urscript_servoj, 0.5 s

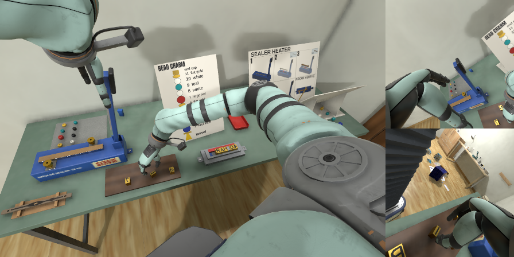R joints 57 51 -79 91 118 -50 -47, 416 -126 62, 0 0 -100, -8 100 0, 21, tips 12 16 105, 12 63 106, 6 36 62. L joints 128 31 -92 97 115 -89 121, 434 -75 426, 0 0 -100, -100 0 0, 81, tips 13 10 103, 18 -89 104, 3 -90 105. Torso joints 334. Base. Camera 80 -48 661, 52 -40 -76, -59 -81 3
servoj([0.9955, 0.8893, -1.3767, 1.5920, 2.0608, -0.8687, -0.8229]) # right
rq_move(188) # right
set_thumb([0.012, 0.016, 0.105]) # right
set_index([0.012, 0.063, 0.106]) # right
set_middle([0.006, 0.036, 0.062]) # right
servoj([2.2419, 0.5336, -1.6085, 1.6994, 2.0012, -1.5486, 2.1145]) # left
rq_move(0) # left
set_thumb([0.013, 0.010, 0.103]) # left
set_index([0.018, -0.089, 0.104]) # left
set_middle([0.003, -0.090, 0.105]) # left
set_torso([0.334])
set_base([0.000, 0.000, 0.0000])

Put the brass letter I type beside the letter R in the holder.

servoj([0.9632, 0.8572, -1.3724, 1.5460, 2.0460, -0.8557, -0.8609]) # right
set_thumb([0.013, 0.016, 0.105]) # right
set_index([0.012, 0.062, 0.106]) # right
set_base([0.000, 0.000, 0.0003])
